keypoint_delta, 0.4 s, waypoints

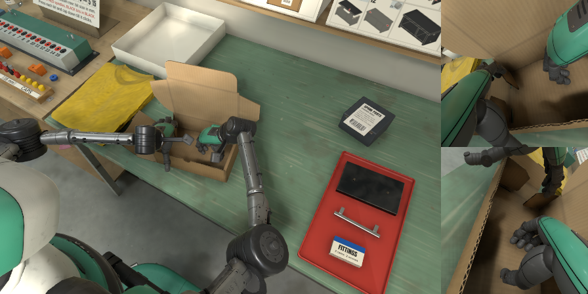R -77 820 523, 0 100 0, -84 0 54, 44, tips 15 17 125, 21 76 125, 4 76 125, -13 77 121, -28 79 109. L -200 780 523, 0 100 -1, -4 -1 -100, 96, tips 15 37 106, 20 -129 107, 5 -130 108, -13 -131 104, -31 -125 84. Base. Camera 838, -5 83 56, 100 6 0

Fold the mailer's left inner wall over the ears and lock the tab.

R502507499495501503503500498t500501500i499501500m500500500r500500500l500500500 L480464506464500506534501492t500489509i501510509m499510508r500510509l502508509 B500500500
